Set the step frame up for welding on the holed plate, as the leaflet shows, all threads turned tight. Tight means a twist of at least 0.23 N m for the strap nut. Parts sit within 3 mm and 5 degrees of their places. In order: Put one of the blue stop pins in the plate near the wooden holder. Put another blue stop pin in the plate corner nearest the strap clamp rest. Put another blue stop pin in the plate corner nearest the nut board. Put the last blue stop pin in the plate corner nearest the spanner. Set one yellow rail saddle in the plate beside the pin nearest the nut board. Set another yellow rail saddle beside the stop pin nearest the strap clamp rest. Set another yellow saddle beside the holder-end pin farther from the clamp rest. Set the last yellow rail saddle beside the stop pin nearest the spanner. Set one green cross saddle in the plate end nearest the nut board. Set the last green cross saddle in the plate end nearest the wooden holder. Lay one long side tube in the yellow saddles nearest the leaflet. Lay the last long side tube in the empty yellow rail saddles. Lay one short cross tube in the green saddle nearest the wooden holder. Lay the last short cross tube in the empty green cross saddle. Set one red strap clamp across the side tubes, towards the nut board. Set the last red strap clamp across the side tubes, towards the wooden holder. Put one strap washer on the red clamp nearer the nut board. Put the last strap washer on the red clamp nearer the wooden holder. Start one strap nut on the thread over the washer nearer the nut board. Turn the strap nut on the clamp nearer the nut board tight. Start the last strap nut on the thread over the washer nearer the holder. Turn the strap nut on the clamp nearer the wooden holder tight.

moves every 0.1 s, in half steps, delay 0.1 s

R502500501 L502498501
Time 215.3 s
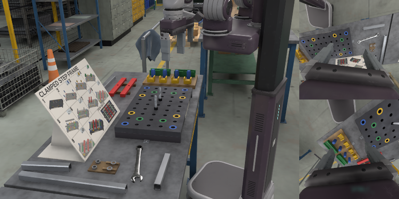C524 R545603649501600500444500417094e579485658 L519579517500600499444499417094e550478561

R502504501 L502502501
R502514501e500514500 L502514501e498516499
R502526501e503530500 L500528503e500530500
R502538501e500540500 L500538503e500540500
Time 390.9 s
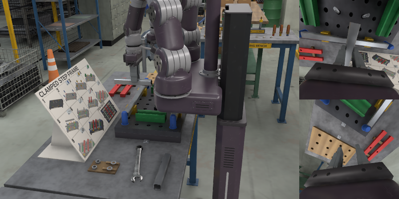C524 R507621649500600500413500451040e527508612 L481626586500600499472499404024e499517541

L512502561503518500500
L508502543503514500500
L505500526
L503498512500504500500
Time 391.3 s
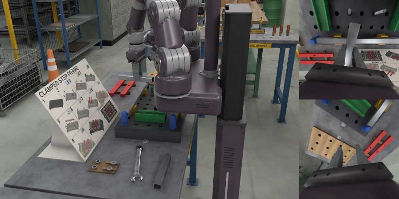C524 R507621649500600500413500451040e528508612 L483627598500600500460500408024e500523550

L502498504
hold
L501498498502500501500
hold
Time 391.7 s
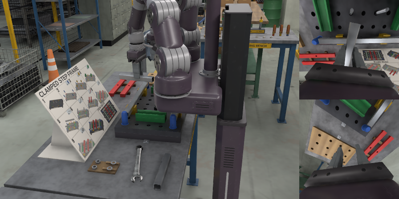C524 R507621649500600500413500451040e528508612 L483627600500600500459500409024e500524551

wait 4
L498496496
hold
hold
L501498498
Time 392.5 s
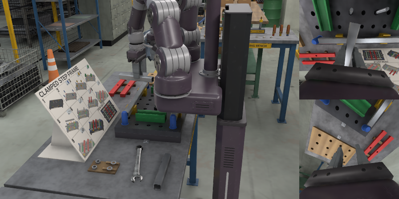C524 R507621649500600500413500451040e527508612 L483627599500600500459500409024e500523551

hold
B497498502
B490492507
B480483515
B470474522
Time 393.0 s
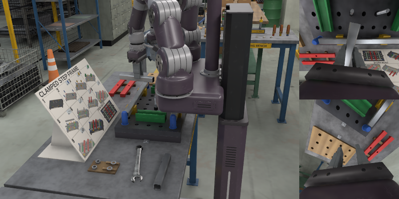C524 R508621649501600500413500451040e529508613 L484627599500600500460500408024e502523551

B462467527
B456462530
B455460532
B456461532
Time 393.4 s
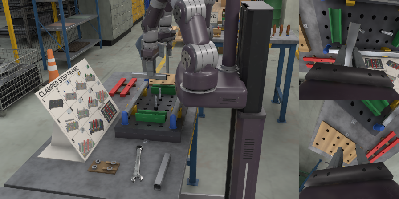C524 R521621658500600500418500443040e542508622 L501627606500600500468500405024e520523558

B459464530
B465470526
B473477520
B483486512
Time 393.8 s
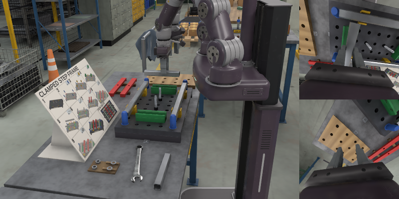C524 R530621667500600500423500436040e555508633 L516627614500600500477500403024e539523568

hold
hold
Re508512493 Le504510498 B500500500
L498504499
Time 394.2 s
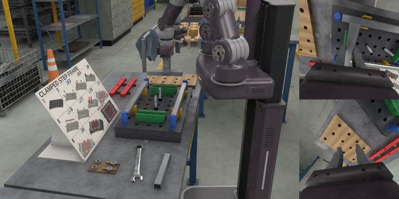C524 R532621668500600500424500435040e559508636 L518627615500600500478500402024e544523570

L500512503
L498524503
L493536500502500501500
L492532497
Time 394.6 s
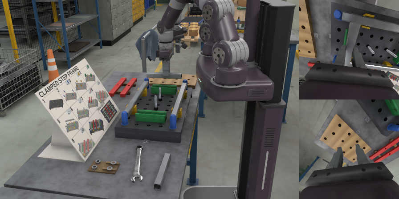C524 R532621668500600500424500435040e560509635 L517631615500600500478500402024e543526571

L498522496
L501510498
L503504500
L501500498
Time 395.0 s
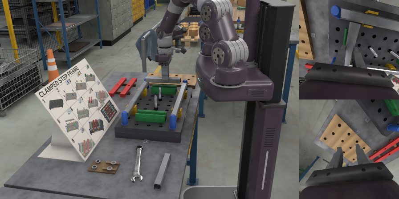C524 R531621668500600500424500435040e560509635 L516636615500600500478500402024e541529573

hold
hold
hold
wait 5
L501498498500500503500
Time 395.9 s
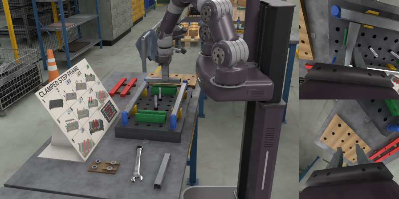C524 R532621668500600500424500435040e560509635 L516636615500600500478500402024e541530573

hold
L501496498502500507500
L501496498503500510500
L501502498501500508500
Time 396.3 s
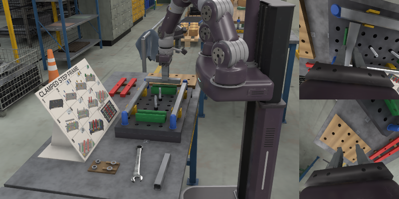C524 R531621668500600500424500435040e560509635 L516636615496600502478501402024e542529573

L500508500501500506500
L500512500
L501512498
L505508496
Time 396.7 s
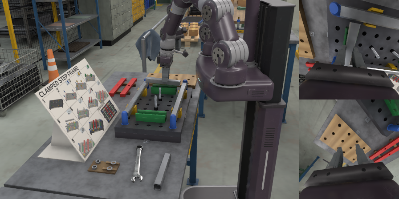C524 R532621668500600500424500435040e560509635 L515639615493600502478500402024e543530574

L509502494
L508500496500500497500
L504500498499500494500
L500502500499500492500
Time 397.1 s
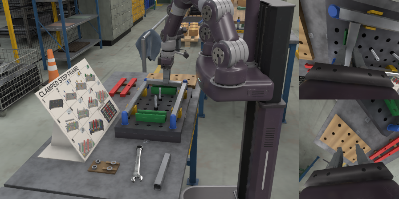C524 R532621668500600500424500435040e560509635 L517640615494600502478500402024e543531574

L500504500499500492500
L500506497
L498508496
L500512497
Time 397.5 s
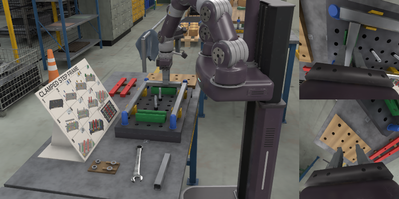C524 R531621668500600500424500435040e560509635 L516641615499600501478500402024e541532575

L501514498
L501514498
L500510497
hold
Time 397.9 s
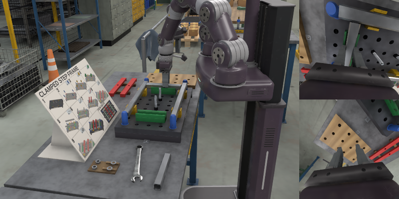C524 R532621668500600500424500435040e560509635 L516645615499600501478500402024e540535577

L502502497500500500500
hold
hold
L501498498
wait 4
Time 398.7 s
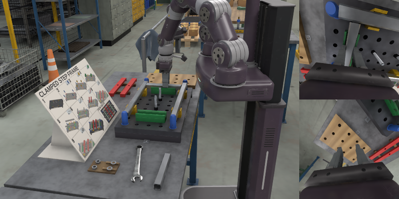C524 R532621668500600500424500435040e560509635 L516645615499600501478500402024e540535577

hold
hold
hold
L501498498500500500517
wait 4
L500490497
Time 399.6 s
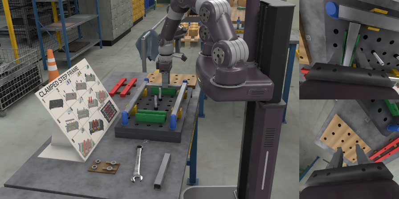C524 R532621668500600500424500435040e560509635 L516645615499600501478500402041e540535577

L501478496
L502458494500498500500
L502446484501494498500
L504460451501486498500
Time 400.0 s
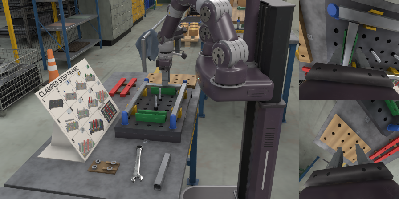C524 R531621668500600500424500435040e560509635 L516640615499600501479500402041e541532575

L506482418500478500500
L506494398498472499500
L507498390498468499500
L506498388497468500500
